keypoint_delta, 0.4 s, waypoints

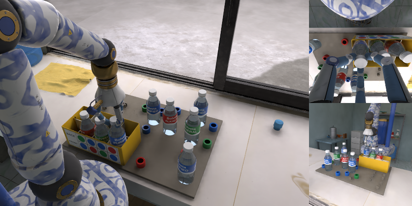R -150 550 588, 0 100 0, -57 0 82, 24, tips 0 -20 146, 18 10 147, -17 10 146. Base. Camera 748, -2 63 78, 100 3 0

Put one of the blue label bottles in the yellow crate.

R500520500491500514508500489t500516492i479486487m520489488 B500500500
